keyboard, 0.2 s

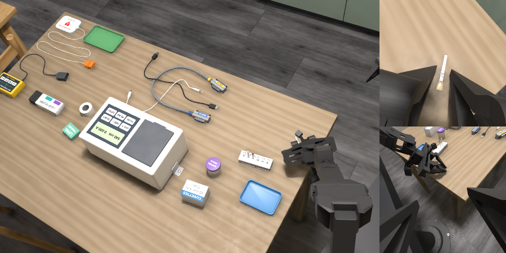R 352 1029 711, -73 63 -25, -35 -3 94, 66. L 143 1194 645, -15 76 63, 97 -1 25, 19. Camera 1205, -14 84 52, 99 16 0

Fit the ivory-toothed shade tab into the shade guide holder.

L> a1 x3
